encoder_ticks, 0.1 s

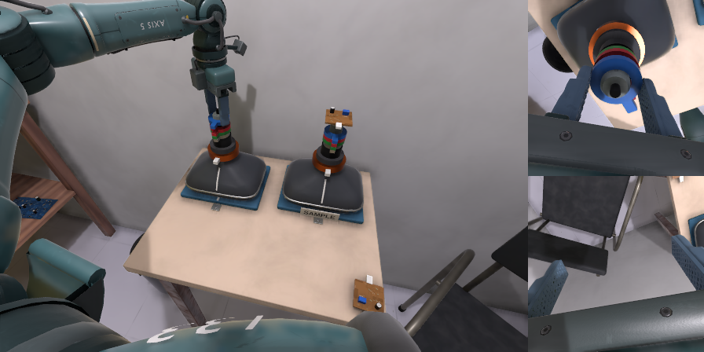R joints -14 139 35 88 137 -101 24, 398 -316 473, 0 0 -100, 0 100 0, 110. L joints 107 47 -107 73 -78 90 -6, 548 339 235, 0 1 -100, -51 -86 -1, 50. Torso joints 327. Base. Head 23 44. Camera 105 32 539, 66 28 -69, 39 -92 0
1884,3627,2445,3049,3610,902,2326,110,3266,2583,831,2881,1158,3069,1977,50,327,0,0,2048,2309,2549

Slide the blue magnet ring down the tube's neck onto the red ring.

1884,3627,2445,3049,3610,902,2326,110,3253,2586,829,2886,1152,3054,1979,40,327,0,0,2048,2309,2549
